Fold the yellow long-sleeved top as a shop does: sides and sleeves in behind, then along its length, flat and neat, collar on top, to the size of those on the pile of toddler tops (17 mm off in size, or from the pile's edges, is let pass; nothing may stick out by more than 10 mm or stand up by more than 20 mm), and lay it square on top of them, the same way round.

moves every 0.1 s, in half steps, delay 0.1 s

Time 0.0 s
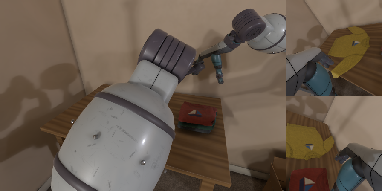C528 R573570420500600500447500585119t521486652i530630654m506630655e692548432 L497575346500600500554500416119t522514652i530370654m506370654e461585242

hold
B500502499
B500506497
B500511494
B500517491
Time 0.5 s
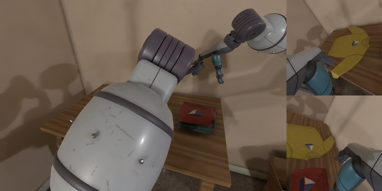C528 R572570420500600500447500585119t521486652i530630654m506630655e692548430 L496575346500600500553500415119t522514652i530370654m506370654e459585242

B501523488
B501527486
B501531484
B500533483
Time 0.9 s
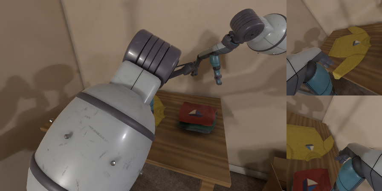C528 R569570416500600500451500587119t521486652i530630654m506630655e689548422 L490575346500600500549500413119t522514652i530370654m506370654e449585244

B501535482
B501536481
B501536481
B501535482
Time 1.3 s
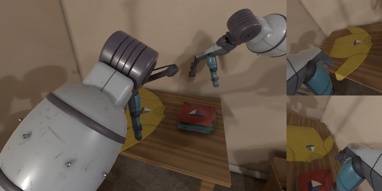C528 R564570412500600500456500590119t521486652i530630654m506630655e684548411 L481575346500600500544500410119t522514652i530370654m506370654e435585246

B501533483
B501530484
B500527486
B500522488
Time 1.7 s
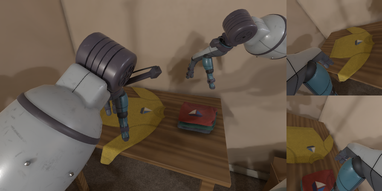C528 R560570408500600500460500592119t521486652i530630654m506630655e680548402 L474575346500600500540500408119t522514652i530370654m506370654e422585249

B500517491
B500512494
B500506497
hold
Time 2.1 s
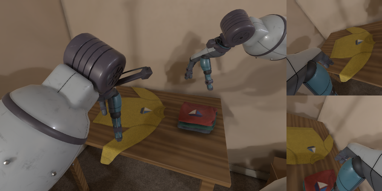C528 R558570407500600500462500593119t521486652i530630654m506630655e678548398 L470575346501600500538500408119t522514652i530370654m506370654e417585251

B500501500
B500502499
B500503498
B500504498
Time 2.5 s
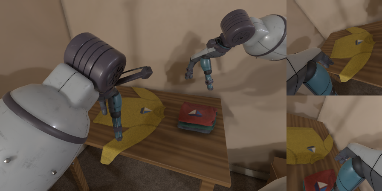C528 R558570407500600500462500593119t521486652i530630654m506630655e678548397 L470575347500600500538500407119t522514652i530370654m506370654e417585251

B500506497
B500507497
B500507496
B501507496
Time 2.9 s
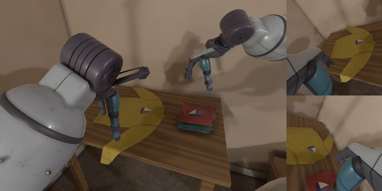C528 R557570406500600500463500593119t521486652i530630654m506630655e677548396 L469575347500600500537500407119t522514652i530370654m506370654e414585251

B501508496
B500509495
B500510495
B500510495
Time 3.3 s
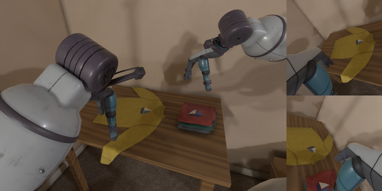C528 R556570406500600500464500593119t521486652i530630654m506630655e676548394 L467575347500600500536500407119t522514652i530370654m506370654e412585252

B500510495
B500511494
B500511494
B500511494
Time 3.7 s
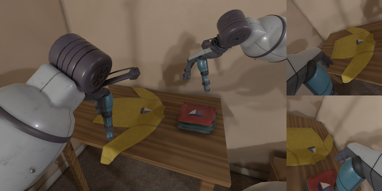C528 R554570404500600500466500594119t521486652i530630654m506630655e674548390 L464575348500600500534500406119t522514652i530370654m506370654e407585254

B500511495
B500510495
B500510495
B500510494
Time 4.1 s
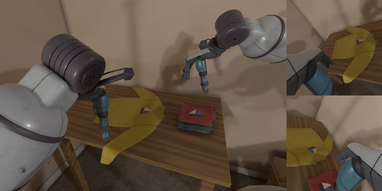C528 R552570403500600500468500595119t521486652i530630654m506630655e672548387 L462575348500600500533500405119t522514652i530370654m506370654e403585255

B500510495
B500509495
B501508496
B501507496
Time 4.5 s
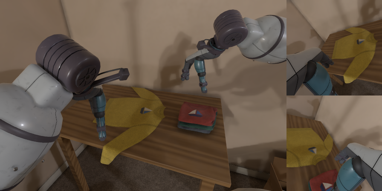C528 R551570402500600500469500595119t521486652i530630654m506630655e670548384 L460575348500600500531500405119t522514652i530370654m506370654e399585257

B500507497
B500506497
B500505497
B500504498
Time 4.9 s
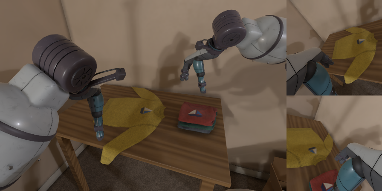C528 R550569402500600500470500595119t521486652i530630654m506630655e669548383 L458575349500600500530500405119t522514652i530370654m506370654e397585258

B500503498
hold
hold
B500501500
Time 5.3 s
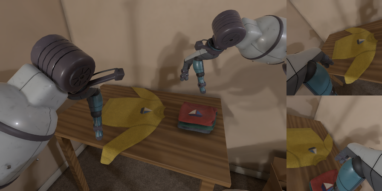C528 R550570402500600500470500595119t521486652i530630654m506630655e669548382 L458575349500600500530500405119t522514652i530370654m506370654e396585258

hold
B500502499
B500503498
B500504498
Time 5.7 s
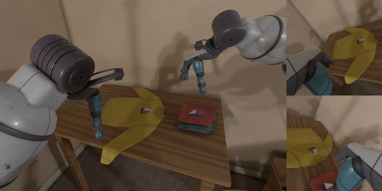C528 R550570401500600500471500596119t521486652i530630654m506630655e668548382 L457575349500600500530500404119t522514652i530370654m506370654e396585258

B500505498
B500505498
B500505497
B500505497
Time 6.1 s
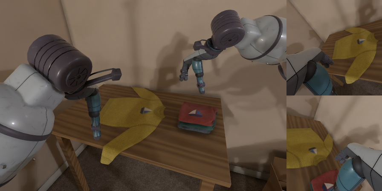C528 R549570401500600500471500596119t521486652i530630654m506630655e667548380 L456575349500600500529500404119t522514652i530370654m506370654e394585259

B500505497
B500504498
B500504498
hold
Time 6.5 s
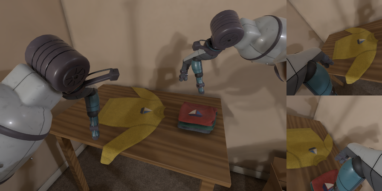C528 R548570400500600500472500596119t521486652i530630654m506630655e667548379 L455575349500600500528500404119t522514652i530370654m506370654e392585259

B500502499
hold
hold
hold
R499500502t500503501i500497501m500497500 L498500508t500497501i500503501m500503500e498494499
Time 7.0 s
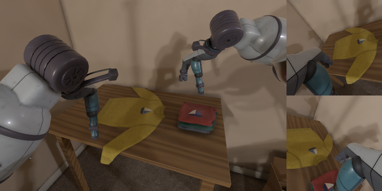C528 R548570400500600500472500596119t521486652i530630654m506630655e666548379 L455575349500600500528500404119t522514652i530370654m506370654e392585260

R495502504500502500500t500506501i500493501m500493500 L496500516500502500500t500494501i500507501m500507500e496486498
R489504508500504500500t500510501i500490501m500490500 L492500528500504500500t500490501i500510501m500510500e495478497
R483508511500506500500t500511501i500490500m500489500 L486504538500506500500t500489501i500510500m500511500e495474497
R479510514500506500500t500511500i500491500m500489500 L483504552500506500500t500490500i500509500m500511500e494480506
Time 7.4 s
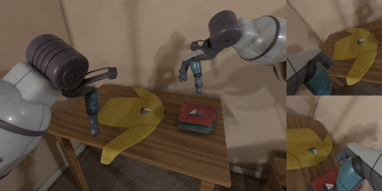C528 R547570401500600500474500596110t521493653i530622655m506624654e665548379 L454575353500600499527499404110t522507653i530378655m506376654e391582260

R477514517500508500500t500510500i500490500m500489500 L480506562501508498500t500490500i500510500m500511500
R475516521500510500500t500510500i500490500m500489500 L478510570503510499500t500490500i500510500m500511500
R473518522500510500500t500510500i500490500m500489500 L476516575502510501500t499489500i500510500m500511500
R471522521500510500500t500511500i500490500m500489500 L476518575502510501500t500489500i500510500m500511500
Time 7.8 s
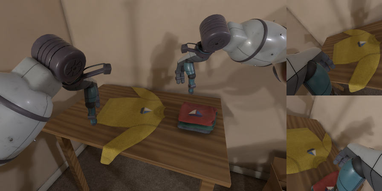C528 R541573405500600500480500598080t521508654i530608655m506608654e657549383 L449577367500600499520499402080t522493653i530392655m506392654e392583267

R471526521500510500500t500509500i500489500m500489500 L477518574502510501500t500490500i500511500m500511500
R472528519502510501500t500508500i500496500m500495500 L477520572502510501500t500492500i500504500m500505500
R472528519502508501500t500502500i500496500m500496500 L477524569502510501500t500498500i500504500m500504500
R472530519500508500500t500502500 L478526567503508499500t500498500
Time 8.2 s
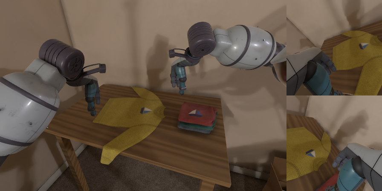C528 R535579410500600500488500599058t521519654i530598655m506597655e650552386 L444581383500600499512499401058t521481654i530402655m506403655e395587275

R474532520500510500500t500500499m500499500e469506511 L480528567503508499500t500500499m500501500
R473534517502510501500t500506499i500495499m500497499 L479530566502510501500t500494499i500505499m500503499
R473534517502508501500t500502500i500499500m500499500 L479532564502510501500t500499500i500501500m499500500
R475536516500508500500m500501500 L481534560502508501500m500499500e521526534
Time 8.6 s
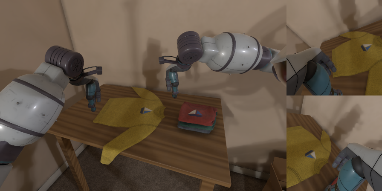C528 R529586414500600500495500600052t522521653i530594654m506594654e643554389 L439587398500600499505499400052t522478653i530406654m506406654e399590283

R474538515500508500500i500502500m500501500 L481536560502508501500m500499500
R474538518502508501500t500499500m500501500 L481536558502508501500
R474538515502508501500 L481536556502508501500
R475540516500508500500e474514506 L484536555502508501500
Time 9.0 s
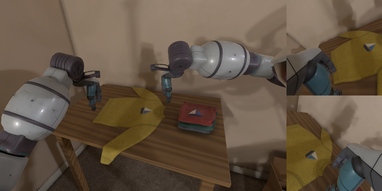C528 R523594418500600500501500600054t521521653i530595654m506595654e637559391 L435595410500600499499499400054t521480653i530405655m506405654e403595290

R474542515500508500500 L482536554502508501500
R475540516500508500500 L483538552502508501500
R475542514500508500500 L484542551502508501500
R476548512502508501500 L485544549502506501500
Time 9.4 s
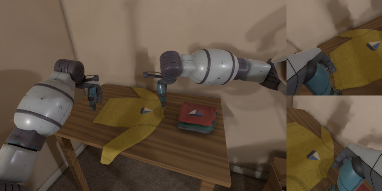C528 R518602421500600499507501600054t521521653i530595654m506595654e630562392 L432603422500600499493499400054t521480653i530405655m506405654e407597297

R477552513502508501500e473522504 L484548546502506501500
R477556513500506500500e471522503 L485554544502506501500
R477556513500506500500e470526502 L486560543500506500500
R478558511502506501500e475530500 L486560538500506500500
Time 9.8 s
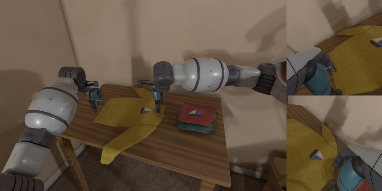C528 R513614424500600499512501599054t521521653i530595654m506595654e624568392 L428614432500600499488499401054t521480653i530405655m506405654e412600302

R481554510502506501500e478528499 L489556533502506501500
R485546508e482524500 L491546525502504501500
R488534505500504500500e487518500 L494536520502504501500
R494524503 L497524514
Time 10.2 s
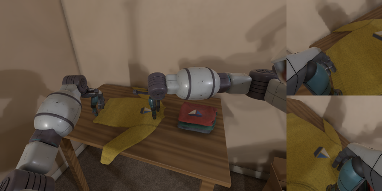C528 R509625426500600500516500599054t521521653i530595654m506595654e620573392 L426625439500600499484499401054t521480653i530405655m506405654e415603306

R495516502 L498516508
R497508501 L498508504
hold
hold
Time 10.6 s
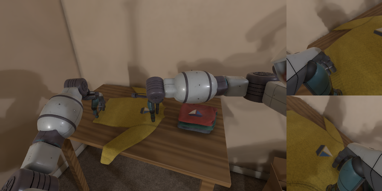C528 R508628426500600500517500599054t521521653i530595654m506595654e619574392 L426628440500600500483500401054t521480653i530405655m506405654e416603306

hold
hold
R500502500 L503502499
R500506500 L503506499
R500508500 L503508499
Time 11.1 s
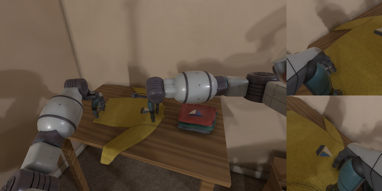C528 R508628426500600500517500599054t521521653i530595654m506595654e619575392 L426628440500600500483500401054t521480653i530405655m506405654e416604306

R500508500 L504508500
R500508500 L505508498
R500508500 L504508497
R500508500 L503508499
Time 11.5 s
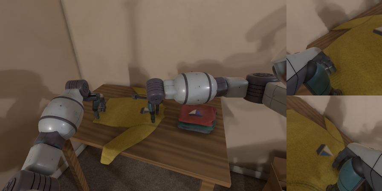C528 R508630426500600500517500599054t521521653i530595654m506595654e619576392 L427630440500600500483500401054t521480653i530405655m506405654e416605305

R500508500 L500508500
R500508500 L500508500
R500508500 L500508500
R498508499 L500508500
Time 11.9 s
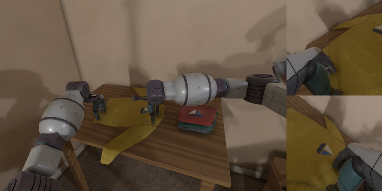C528 R508632426500600500517500599054t521521653i530595654m506595654e619576392 L427632440500600500483500401054t521480653i530405655m506405654e416605305

R500508500 L500508500
R500508500 L500506500
R500508500 L500506500
R500508500 L500508500
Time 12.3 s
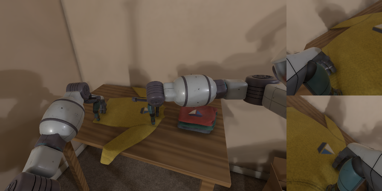C528 R508633426500600500517500599054t521521653i530595654m506595654e619577392 L427633440500600500483500401054t521480653i530405655m506405654e416606305

R500508500 L500508500
R500508500500500500500 L500510500
Lm500500501
hold
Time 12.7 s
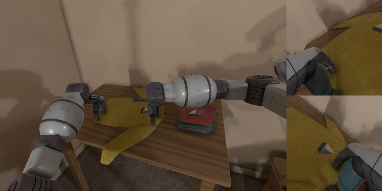C528 R508633426500600501517499599054t521521653i530595654m506595654e619578392 L427634440500600500483500401054t521480653i530405655m506405655e416606305

R500510500 L499510502
Rm500500501
Lt500499500i501499499
Lm500499500
hold
Ri500500501
hold
Li500500501
Ri501500500
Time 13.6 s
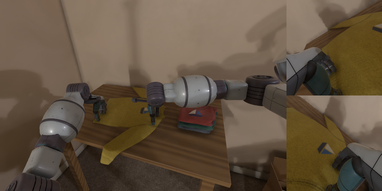C528 R508633426500600501517499599054t521521653i530595655m506595655e619578392 L427634440500600500483500401055t521479653i530405654m506405654e416606305

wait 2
Rt500502500i500497500m500498500 Lt500498500i500502500m500501500
R499508502t500505500i500494500m500495500 L502512501t500495500i500505500m500505500
hold
R500510500t500505500i500494500m500495500 Lt500495500i500505500m500505500
Rt500504500i500493500m500495500 Lt500495500i500505500m500505500
